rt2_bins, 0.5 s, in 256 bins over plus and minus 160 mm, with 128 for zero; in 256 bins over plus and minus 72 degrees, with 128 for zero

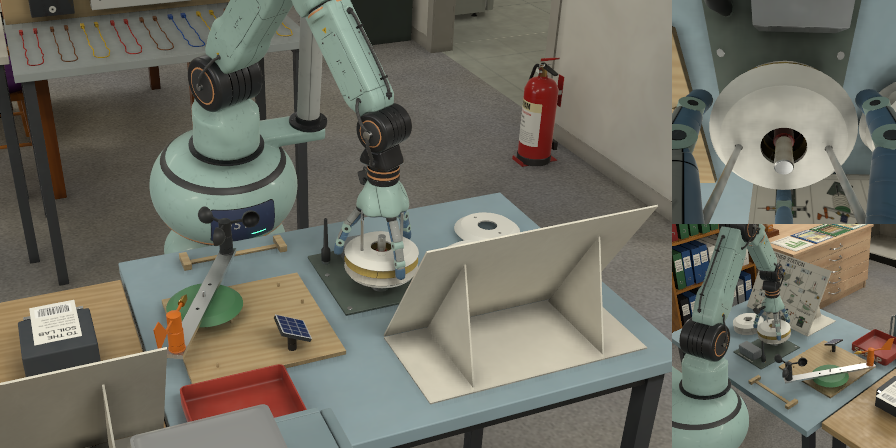R 411 170 88, 1 0 -100, 50 87 1, 142, tips 0 -82 147, 71 41 146, -71 41 147. Base. Camera 1753 -447 979, -81 32 -49, 37 93 0

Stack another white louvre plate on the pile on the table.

0 128 128 128 128 128 128 44 128 134 129 118 122 130 137 123 129 128 128 128
